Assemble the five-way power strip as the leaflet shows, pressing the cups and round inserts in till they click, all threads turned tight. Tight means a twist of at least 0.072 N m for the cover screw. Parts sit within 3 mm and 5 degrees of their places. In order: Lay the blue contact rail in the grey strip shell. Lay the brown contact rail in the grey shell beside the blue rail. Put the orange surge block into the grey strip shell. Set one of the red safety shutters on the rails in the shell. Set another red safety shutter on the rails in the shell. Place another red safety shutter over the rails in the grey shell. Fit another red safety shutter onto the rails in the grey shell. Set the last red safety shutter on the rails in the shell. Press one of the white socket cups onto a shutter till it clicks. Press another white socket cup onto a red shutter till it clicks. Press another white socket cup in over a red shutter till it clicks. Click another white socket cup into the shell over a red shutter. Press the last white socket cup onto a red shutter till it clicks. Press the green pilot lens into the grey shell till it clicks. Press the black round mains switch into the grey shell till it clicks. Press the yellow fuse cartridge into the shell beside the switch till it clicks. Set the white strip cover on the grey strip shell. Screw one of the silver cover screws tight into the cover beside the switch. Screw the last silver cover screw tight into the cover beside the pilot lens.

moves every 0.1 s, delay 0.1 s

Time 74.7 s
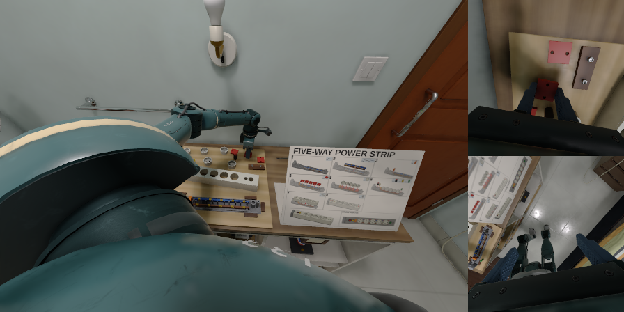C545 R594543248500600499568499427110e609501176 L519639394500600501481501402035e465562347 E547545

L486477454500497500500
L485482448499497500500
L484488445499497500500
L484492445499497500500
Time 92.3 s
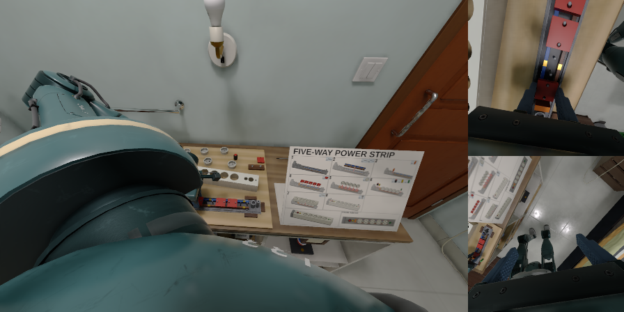C545 R594544248500600499568499427110e609501176 L464642329500600500494500400035e410535328 E547545

L500500500500500500510
hold
hold
hold
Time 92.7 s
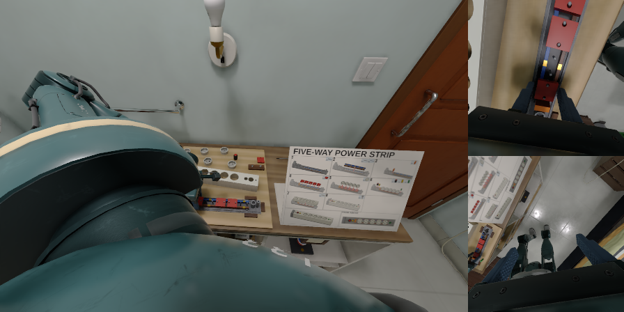C545 R594544248500600499568499427110e609501176 L464642329500600500494500400045e410535328 E547545

L500497500500500500507
L501487501
L505478505500497500500
L516478514500489500500
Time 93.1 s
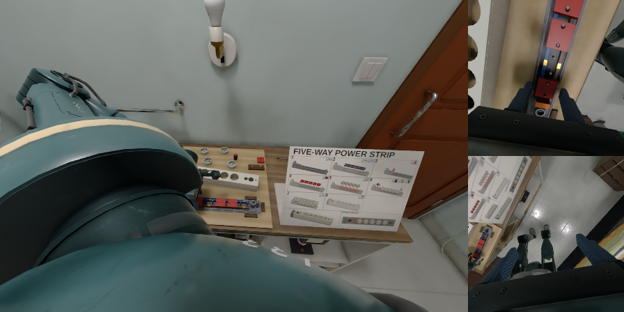C545 R594544248500600499568499427110e609501176 L465639329500600500494500400052e409534327 E547545

L527482523500483500500
L534487529500479500500
L535492531500477500500
L536496531500477500500
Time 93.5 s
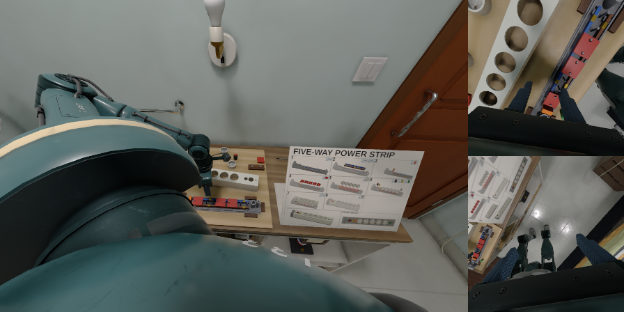C545 R594544248500600499568499427110e609501176 L476631339500600500520500402052e411537330 E547545

L536498531500477500500
L537498531500476500500
L536499531500477500500
L536500532501477500500e532515517
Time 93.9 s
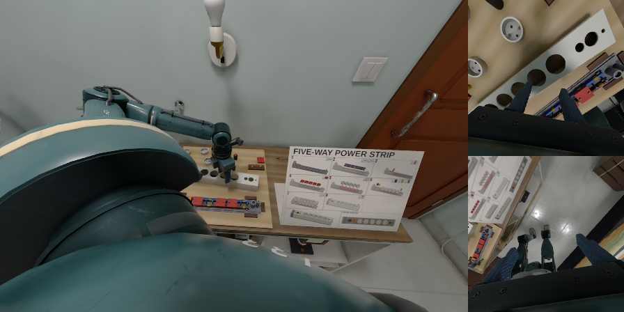C545 R594544248500600499568499427110e609501176 L492630352500600500553500415052e422546338 E547545

L536501532501477500500
L536501531500477500500
L536503530500477500500
L536504531501477500500
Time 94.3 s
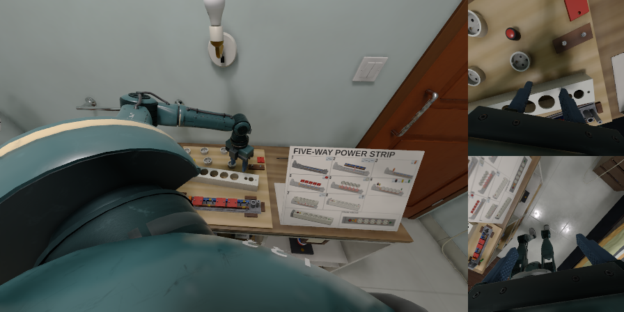C545 R594544248500600499568499427110e609501176 L507630366500600499578500438052e437552345 E547545

L536504532501477500500
L536505532501477500500
L535506531501478499500e545508504
L533507529500479500500
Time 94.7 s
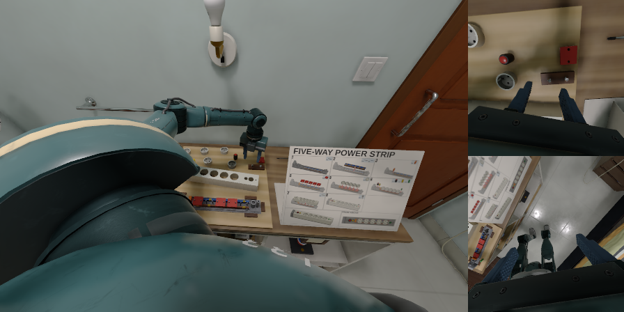C545 R594544248500600499568499427110e609501176 L523632379500600500595500468052e455558348 E547545

L529507526501481500500
L521509519501486500500
L513508513501491500500
L506505506
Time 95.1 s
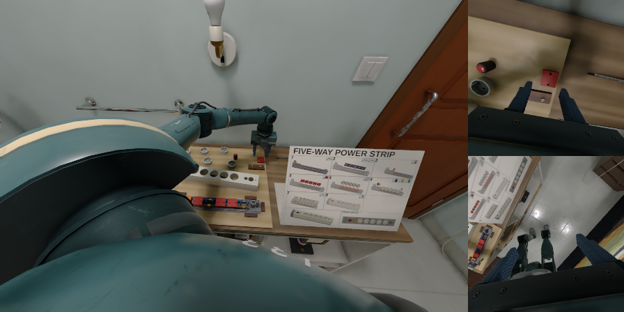C545 R594543248500600499568499427110e609501176 L534635389500600500600500493052e473561347 E547545

hold
hold
L499510500500499499500
L500520500
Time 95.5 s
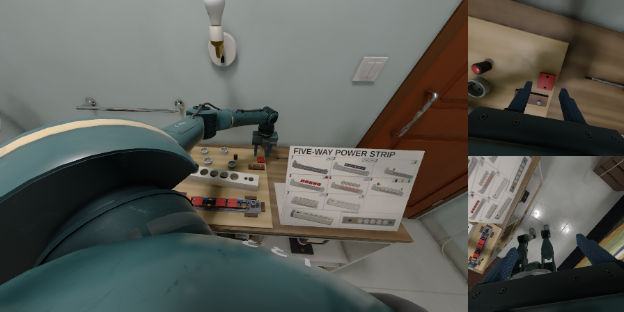C545 R594543249500600499568499427110e609501177 L535637390500600500600500495052e477563346 E547545

L500522500
L500518500
L500511500
hold
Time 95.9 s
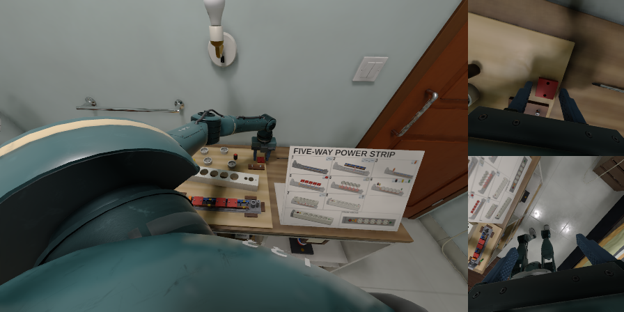C545 R594543248500600499568499427110e609501176 L535645390501600500600499496052e479566345 E547545

L500501500
L500501500501500500460
L500501500501500500460
L500500500500500500460
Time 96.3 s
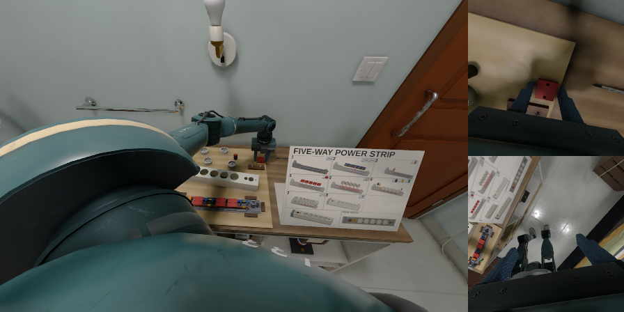C545 R594543248500600499568499427110e609501176 L535645390501600501600499496042e479567344 E547545

L500500500500500500463
hold
hold
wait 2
L499488498499502500500
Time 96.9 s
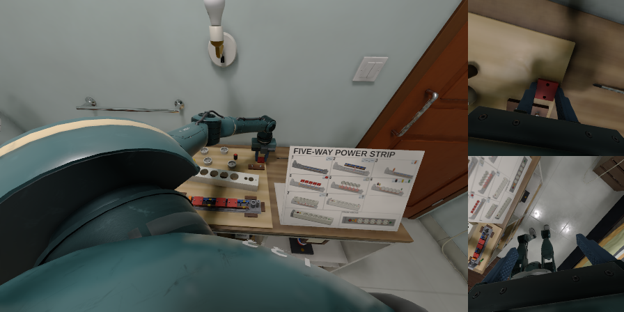C545 R594543248500600499568499427110e609501176 L535645390501600501600499496035e479567344 E547545

L497477493500505501500
L493472482500513500500
L489474470500521500500e464484509
L485478463499526500500
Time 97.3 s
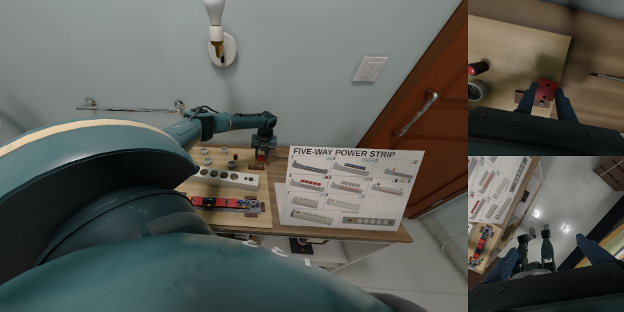C545 R594543248500600499568499427110e609501176 L534638386500600501599500486035e472563347 E547545

L484484460499528500500
L484489458499530500500
L484492458499530501500
L484494457499530501500
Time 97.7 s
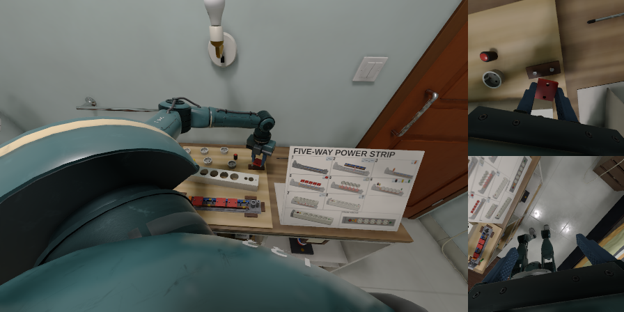C545 R594544248500600499568499427110e609501176 L527630369501600501585500448035e456558348 E547545

L484496457499531500500
L483498457500531500500
L483500457500531500500
L483503457499530500500e487496497
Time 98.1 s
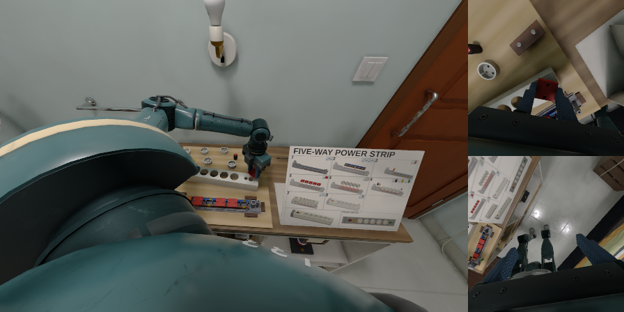C545 R594544248500600499568499427110e609501176 L520628351501600501554500416035e447556347 E547545

L484506459499529501500e490497498
L485510461500528500500e493499498
L487514465500525500500e496503498
L490516475500518500500e499506498
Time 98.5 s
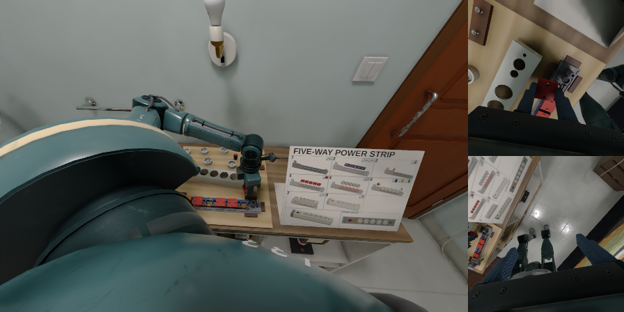C545 R594544248500600499568499427110e609501176 L513631333501600501512501401035e442555346 E547545

L494517485499510500500e501508498
L498512494499504500500
hold
hold
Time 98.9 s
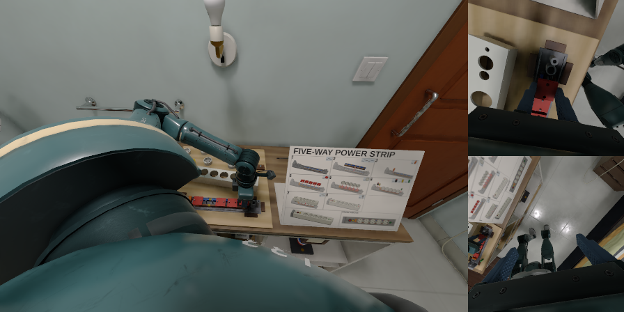C545 R594544248500600499568499427110e609501176 L510637326500600500494500400035e442557345 E547545

hold
L500501500
L500502500
L500503500
L500505500
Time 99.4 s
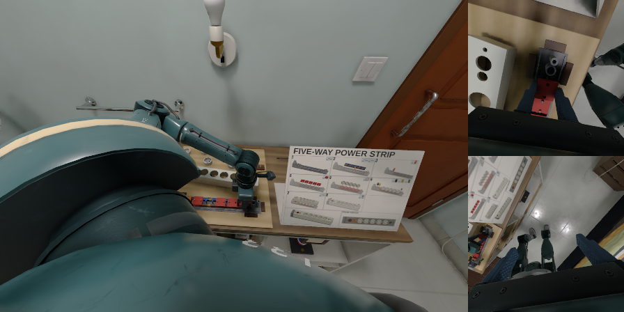C545 R594543248500600499568499427110e609501176 L510638326500600500494500400035e442558345 E547545

L500506500
L500506500
L500506500501500500500
L500505500
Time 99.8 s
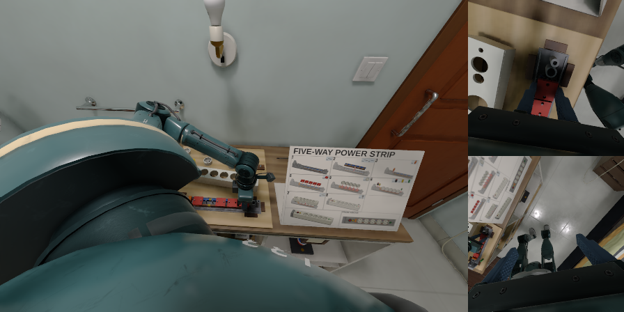C545 R594543248500600499568499427110e609501176 L510640326500600500494500400035e442559345 E547545

L500503500
hold
L500501500
hold
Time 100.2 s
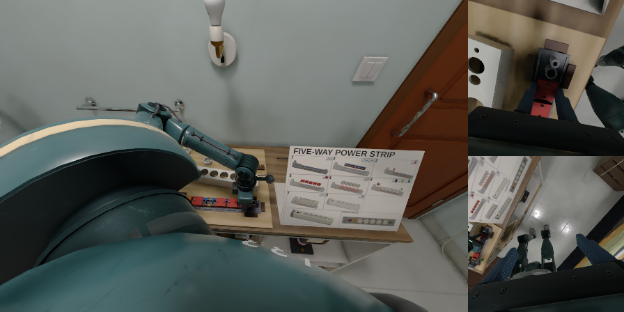C545 R594543248500600499568499427110e609501176 L510641326500600501494501400035e443559345 E547545

L500501500500500500510
hold
hold
hold
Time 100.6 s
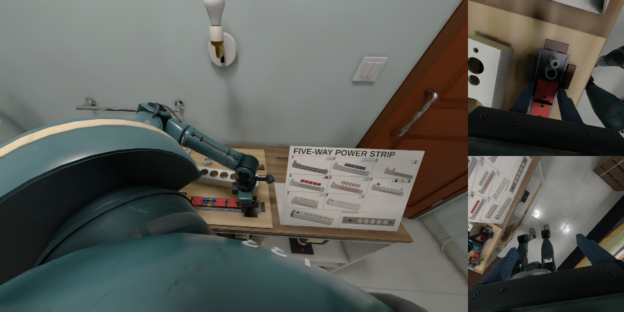C545 R594544248500600499568499427110e609501176 L510642326501600501494501400045e443559345 E547545

L500499500500500500507
L499490501
L497479503
L485475512
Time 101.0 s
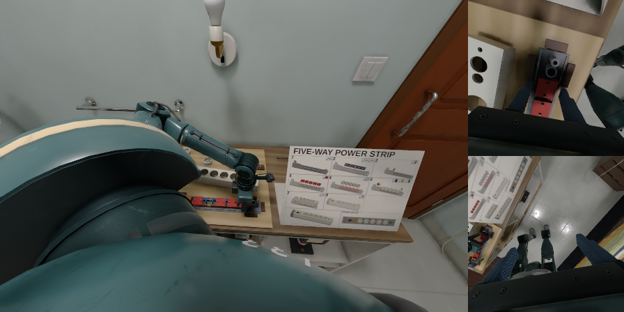C545 R594543248500600499568499427110e609501176 L510639326501600501494501400052e442559345 E547545

L470478524500499500500
L458483534500498500500
L454489536
L452494538500498501500
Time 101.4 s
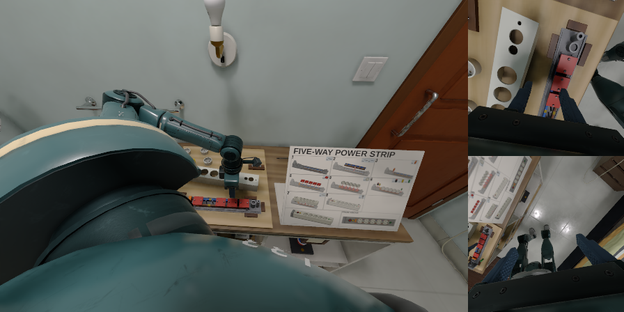C545 R594543248500600499568499427110e609501176 L496630337501600501496501400052e429549341 E547545

L453496538
L453498538500498500500
L452499538
L453500538500499500500
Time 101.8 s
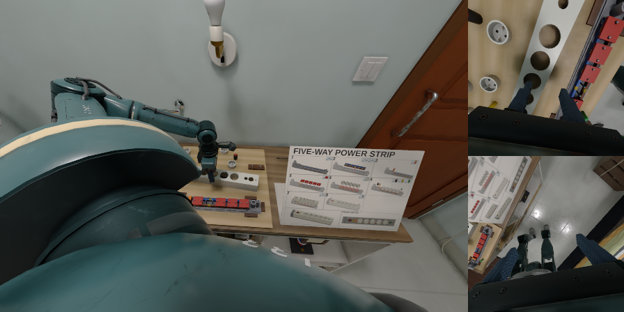C545 R594543248500600499568499427110e609501176 L476629353501600500498500400052e414539332 E547545

L453501538500498500500
L452503538
L452504538500499501500e493499494
L453505537500499501500
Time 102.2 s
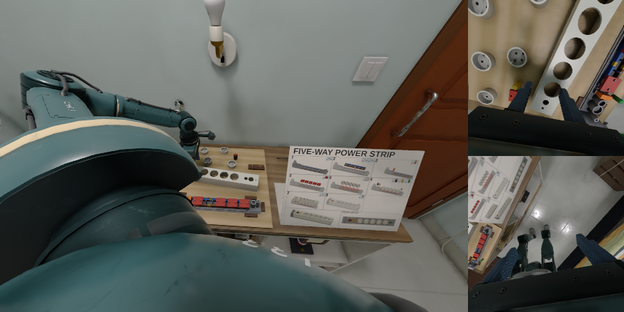C545 R594543248500600499568499427110e609501176 L455629370501600500501500400052e408534327 E547545

L457506535500499500500
L465508527501499500500
L476509519501499500500
L487507510
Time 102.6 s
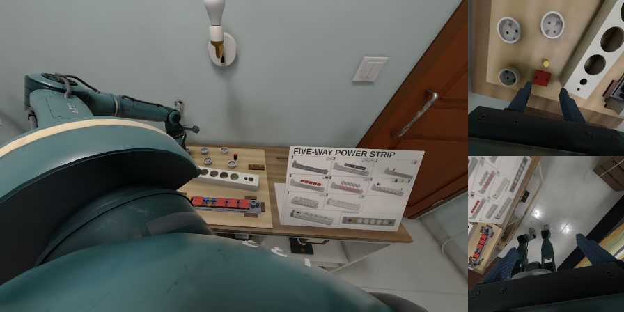C545 R594544248500600499568499427110e609501176 L439632383501600500503500400052e409536327 E547545

L496503504
L499500501
hold
hold
L502500500
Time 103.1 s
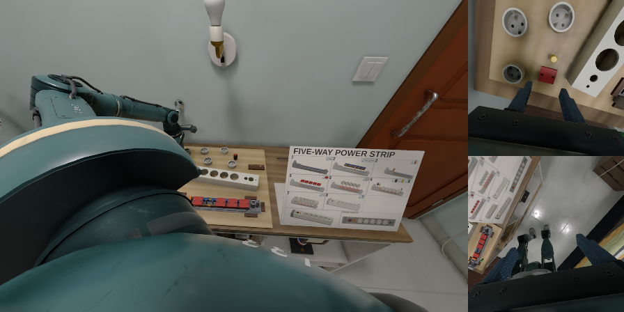C545 R594544248500600499568499427110e609501176 L437634385501600500503500400052e410537328 E547545

L504499500500501500495
L507502500500502500500
L509507500500503500500
L507512500
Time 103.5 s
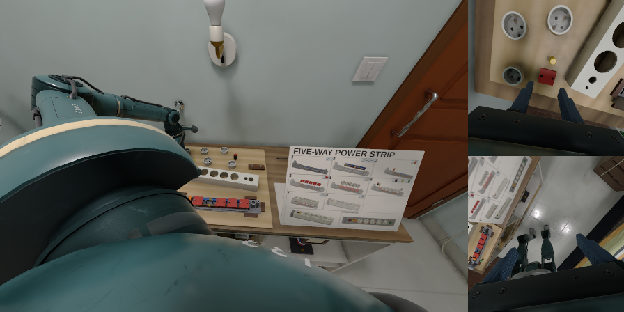C545 R594544248500600499568499427110e609501176 L438634385501600500501500400047e410537329 E547545

L503515500
L501512500
L500506499
L500501500
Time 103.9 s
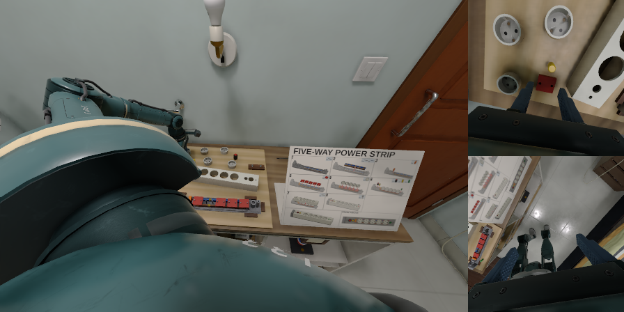C545 R594544248500600499568499427110e609501176 L440639385501600500500500400047e412539331 E547545

hold
hold
L500501500
L500504500
L500507500
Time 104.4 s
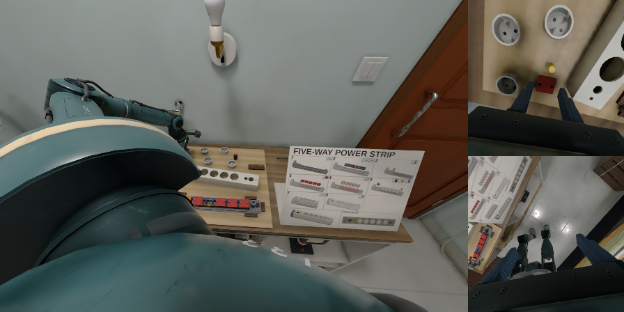C545 R594544248500600499568499427110e609501176 L440639385501600500500500400047e413539331 E547545

L500510500
L500510500
L500509500
L500507500
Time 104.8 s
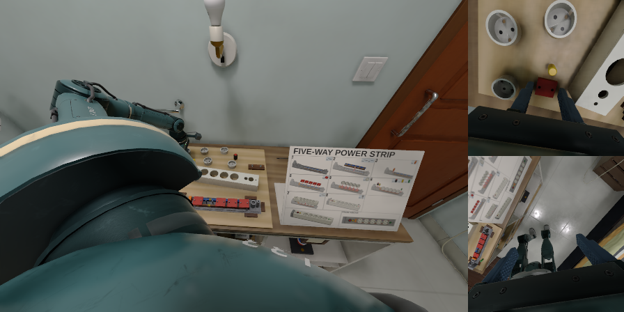C545 R594544248500600499568499427110e609501176 L440644385501600500499500400047e414541333 E547545

L500505500
hold
hold
L500500500500500500460
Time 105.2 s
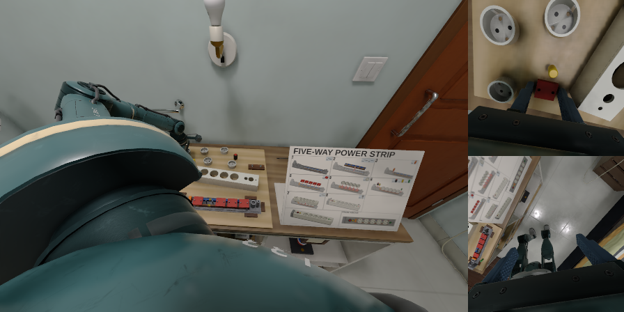C545 R594544248500600499568499427110e609501176 L440645385501600500500500400047e415542333 E547545

L500500500500500500460
L500500500500500500460
L500500500500500500490
L500500500500500500490
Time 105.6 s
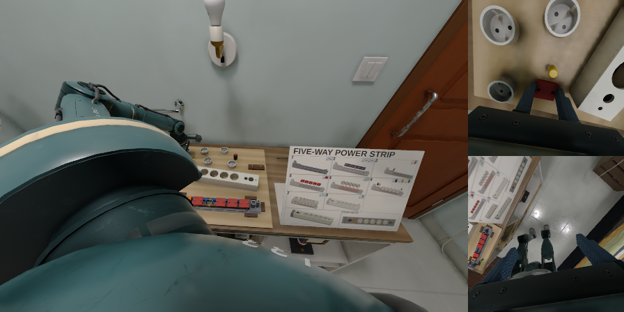C545 R594544248500600499568499427110e609501176 L440645385501600500500500400037e415542333 E547545

L500500500500500500490
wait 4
L500491500
L500483500500501500500
L500482499500507500500
L498485499500514500500
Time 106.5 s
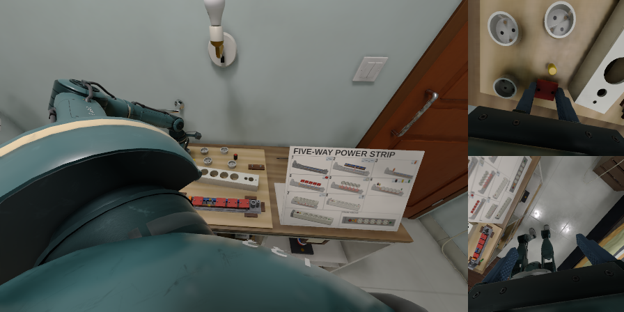C545 R594544248500600499568499427110e609501176 L440641385501600500498501400037e413540332 E547545

L496492500500522500500
L495498500500528500500
L496503499500528500500
L496507499500523500500
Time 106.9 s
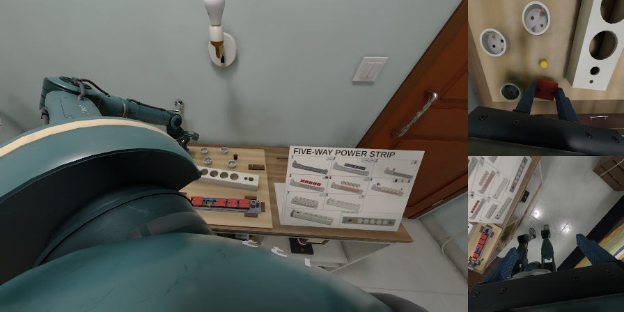C545 R594544248500600499568499427110e609501176 L439638385501600500464501407037e412538330 E547545

L498513500500513500500
L499516500
L500511500
hold
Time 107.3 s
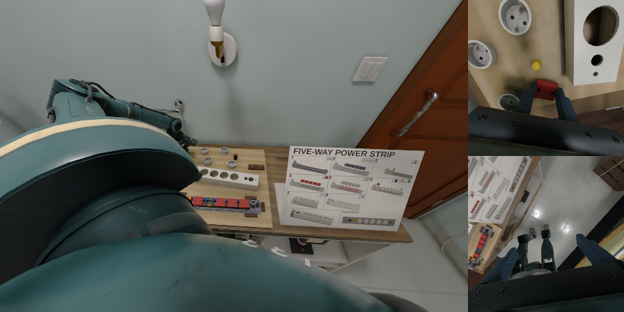C545 R594544248500600499568499427110e609501176 L438643385501600500449501414037e413540332 E547545

hold
hold
L500502500
L500504500
L500505500
